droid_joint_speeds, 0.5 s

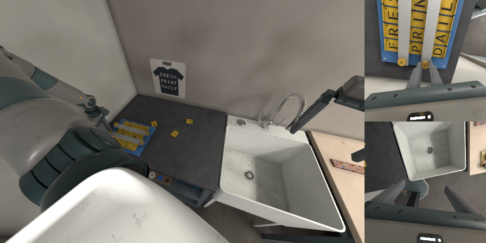R joints 115 36 -93 114 -67 92 -102, 504 -138 416, 0 0 -100, 0 -100 0, 128. L joints 21 109 -84 98 -68 29 -76, 187 753 47, 0 0 -100, -80 -60 0, 22. Torso joints 861. Base. Head 39 48. Camera 115 53 704, 52 42 -75, 63 -78 0

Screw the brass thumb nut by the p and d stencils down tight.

[0.00, 0.00, 0.00, 0.00, 0.00, 0.00, 0.00, 0.00, 0.32, -0.01, -0.19, 0.00, -0.15, 0.13, -1.96, 0.91, 0.001, 0.000, 0.000, 0.000, 0.00, 0.00]
